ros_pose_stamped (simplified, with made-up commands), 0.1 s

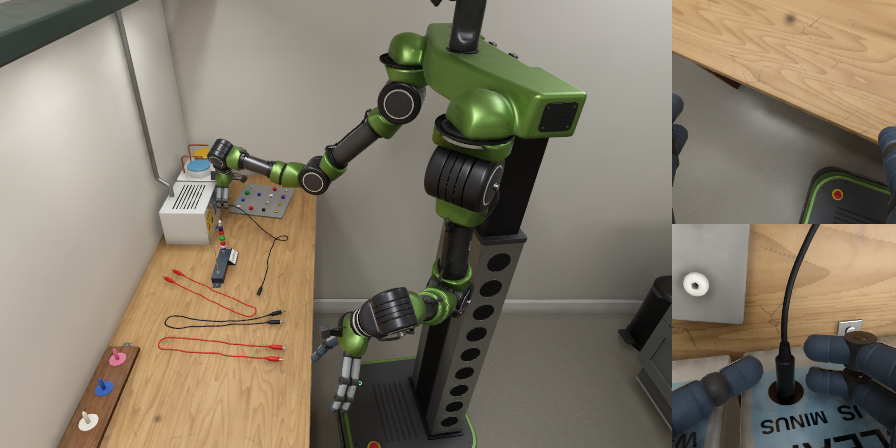R 633 -503 50, 10 17 -98, 5 98 17, 25, tips 0 -21 130, 12 20 131, -12 20 131. L 362 360 152, 47 25 -85, 22 -96 -16, 126, tips 0 75 145, 12 -74 147, -12 -74 147. Base. Camera 453 928 961, -14 -80 -58, -99 15 3
right_pose: {position: {x: 0.6327, y: -0.5033, z: 0.0503}, orientation: {x: 0.029, y: 0.995, z: 0.086, w: 0.048}}
right_gripper: {position: 0.0246}
right_thumb: {thumb_x: 0.0000, thumb_y: -0.0215, thumb_z: 0.1297}
right_index: {index_x: 0.0115, index_y: 0.0202, index_z: 0.1306}
right_middle: {middle_x: -0.0115, middle_y: 0.0203, middle_z: 0.1306}
left_pose: {position: {x: 0.3617, y: 0.3602, z: 0.1523}, orientation: {x: -0.957, y: -0.087, z: -0.254, w: 0.108}}
left_gripper: {position: 0.1261}
left_thumb: {thumb_x: 0.0000, thumb_y: 0.0752, thumb_z: 0.1454}
left_index: {index_x: 0.0115, index_y: -0.0741, index_z: 0.1465}
left_middle: {middle_x: -0.0115, middle_y: -0.0741, middle_z: 0.1465}
base: {forward: 0.0000, left: 0.0000, turn_left: 0.000}

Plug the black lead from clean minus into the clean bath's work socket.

right_pose: {position: {x: 0.6257, y: -0.5046, z: 0.0663}, orientation: {x: 0.026, y: 0.995, z: 0.085, w: 0.050}}
right_gripper: {position: 0.0240}
right_thumb: {thumb_x: 0.0000, thumb_y: -0.0221, thumb_z: 0.1300}
right_index: {index_x: 0.0115, index_y: 0.0198, index_z: 0.1305}
right_middle: {middle_x: -0.0115, middle_y: 0.0201, middle_z: 0.1306}
left_pose: {position: {x: 0.3617, y: 0.3601, z: 0.1524}, orientation: {x: -0.957, y: -0.087, z: -0.254, w: 0.108}}
base: {forward: 0.0001, left: 0.0000, turn_left: 0.000}
